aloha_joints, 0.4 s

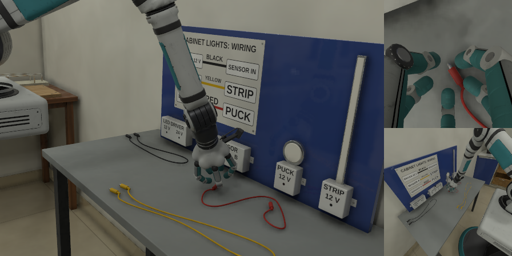R joints 26 50 106 -91 -24 -132, 631 -166 846, 50 20 -84, -78 -31 -54, 39, tips 0 -28 146, 26 -9 146, 16 23 146, -16 22 146, -26 -8 146. Torso joints 752. Base. Camera -113 -912 1301, 62 73 -29, 77 -64 5
[0.454, 0.879, 1.851, -1.580, -0.412, -2.304, 0.25, 0.000, -0.028, 0.146, 0.026, -0.009, 0.146, 0.016, 0.023, 0.146, -0.016, 0.022, 0.146, -0.026, -0.008, 0.146, 0.752, 0.000, 0.000, 0.000]

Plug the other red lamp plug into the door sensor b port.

[0.461, 0.927, 1.817, -1.596, -0.432, -2.338, 0.25, 0.000, -0.028, 0.146, 0.026, -0.009, 0.146, 0.016, 0.023, 0.146, -0.016, 0.022, 0.146, -0.026, -0.008, 0.146, 0.752, 0.000, 0.000, 0.000]
